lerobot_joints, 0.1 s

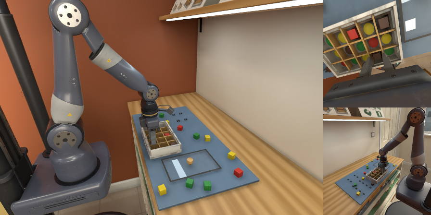R joints -8 20 116 0 44 8, 368 42 58, 0 0 -100, -1 -100 0, 31. Torso joints 498. Base. Camera 250 -600 509, 23 88 -42, 96 -27 -5
{"j1.pos": -7.7, "j2.pos": 20.4, "j3.pos": 115.9, "j4.pos": -0.2, "j5.pos": 43.6, "j6.pos": 8.5, "grip.pos": 28, "t1.pos": 497.9, "forward.pos": 0.0, "left.pos": 0.0, "turn_left.pos": 0.0}

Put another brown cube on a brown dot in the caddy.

{"j1.pos": -7.8, "j2.pos": 18.3, "j3.pos": 114.5, "j4.pos": -0.2, "j5.pos": 47.1, "j6.pos": 8.1, "grip.pos": 33, "t1.pos": 497.9, "forward.pos": 0.0, "left.pos": 0.0, "turn_left.pos": 0.0}
